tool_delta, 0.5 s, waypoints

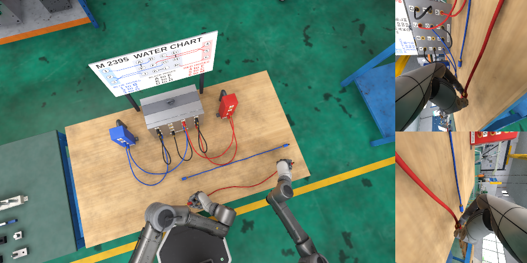R 523 1309 137, 72 64 26, -34 0 94, 2, tips 16 38 135, 18 64 136, 7 48 67, -11 47 60. L -28 1309 -69, -72 64 -27, 35 0 -94, 2, tips 16 -37 134, 19 -63 136, 7 -48 68, -11 -47 60. Base. Camera 1350, 1 97 24, 100 -1 0

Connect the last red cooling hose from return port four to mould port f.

R456527438488501490498t506523491i503476490m500500500r500499500 L445472449513500511498t504479492i503523490m500501500r500501500 B500500500
